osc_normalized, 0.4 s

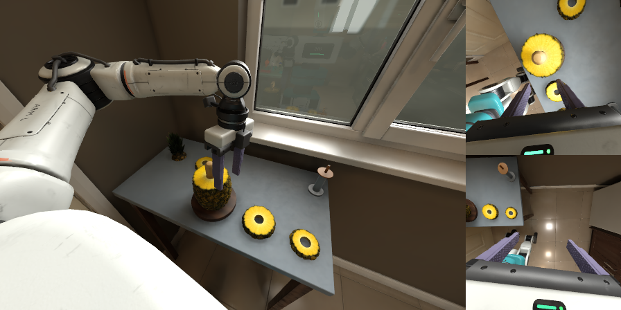R 402 -282 413, 0 0 -100, 0 -100 0, 128. L 388 220 186, -11 2 -99, 99 -9 -11, 69. Base. Head 33 40. Camera 141 46 524, 65 41 -64, 54 -84 0

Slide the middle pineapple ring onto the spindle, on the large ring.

[0.000, 0.000, 0.000, 0.000, 0.000, 0.000, -1.00, -0.022, -0.314, -0.496, -0.004, -0.004, -0.205, 0.16, 0.000, 0.000, 0.000, 0.000, 0.000]
